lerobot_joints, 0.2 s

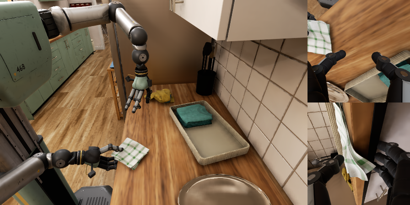R joints -4 25 -87 96 68 -8 -162, 347 -17 903, 92 26 -30, -29 -7 -95, 58, tips 0 -37 145, 23 39 148, 0 38 147, -23 31 148. L joints 96 41 -109 112 -69 2 34, 472 165 1068, -2 -11 -99, 59 80 -10, 48, tips 0 34 145, 23 -101 130, 0 -32 147, -23 -101 131. Torso joints 921. Base. Camera 524 -529 1524, 0 84 -55, 100 -3 -4
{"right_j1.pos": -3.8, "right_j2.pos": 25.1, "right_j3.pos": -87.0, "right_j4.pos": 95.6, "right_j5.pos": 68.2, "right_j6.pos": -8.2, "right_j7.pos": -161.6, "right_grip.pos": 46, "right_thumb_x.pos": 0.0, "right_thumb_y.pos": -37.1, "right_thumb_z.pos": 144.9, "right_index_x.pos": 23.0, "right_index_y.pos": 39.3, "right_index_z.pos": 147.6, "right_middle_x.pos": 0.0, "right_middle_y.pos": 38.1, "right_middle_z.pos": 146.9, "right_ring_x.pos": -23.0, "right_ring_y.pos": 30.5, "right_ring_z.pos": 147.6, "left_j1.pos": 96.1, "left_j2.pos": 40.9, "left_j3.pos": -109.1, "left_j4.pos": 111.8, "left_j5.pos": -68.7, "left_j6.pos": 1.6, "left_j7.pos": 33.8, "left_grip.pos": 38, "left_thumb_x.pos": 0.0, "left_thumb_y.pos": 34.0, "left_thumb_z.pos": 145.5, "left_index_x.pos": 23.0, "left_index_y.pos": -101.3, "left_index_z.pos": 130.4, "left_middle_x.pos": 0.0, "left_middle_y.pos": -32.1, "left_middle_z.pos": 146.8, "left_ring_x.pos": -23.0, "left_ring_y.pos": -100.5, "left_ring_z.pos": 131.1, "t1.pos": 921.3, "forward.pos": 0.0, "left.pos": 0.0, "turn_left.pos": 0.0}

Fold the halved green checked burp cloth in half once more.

{"right_j1.pos": -4.1, "right_j2.pos": 25.4, "right_j3.pos": -87.2, "right_j4.pos": 97.1, "right_j5.pos": 68.9, "right_j6.pos": -8.0, "right_j7.pos": -162.9, "right_grip.pos": 36, "right_thumb_x.pos": 0.0, "right_thumb_y.pos": -25.1, "right_thumb_z.pos": 144.9, "right_index_x.pos": 23.0, "right_index_y.pos": 38.5, "right_index_z.pos": 146.4, "right_middle_x.pos": 0.0, "right_middle_y.pos": 36.3, "right_middle_z.pos": 146.7, "right_ring_x.pos": -23.0, "right_ring_y.pos": 28.7, "right_ring_z.pos": 147.1, "left_j1.pos": 96.0, "left_j2.pos": 41.0, "left_j3.pos": -109.2, "left_j4.pos": 112.0, "left_j5.pos": -68.7, "left_j6.pos": 1.4, "left_j7.pos": 33.9, "left_grip.pos": 38, "left_thumb_x.pos": 0.0, "left_thumb_y.pos": 34.4, "left_thumb_z.pos": 145.7, "left_index_x.pos": 23.0, "left_index_y.pos": -102.5, "left_index_z.pos": 129.5, "left_middle_x.pos": 0.0, "left_middle_y.pos": -32.0, "left_middle_z.pos": 146.9, "left_ring_x.pos": -23.0, "left_ring_y.pos": -103.3, "left_ring_z.pos": 128.2, "t1.pos": 921.8, "forward.pos": 0.0, "left.pos": 0.0, "turn_left.pos": 0.0}
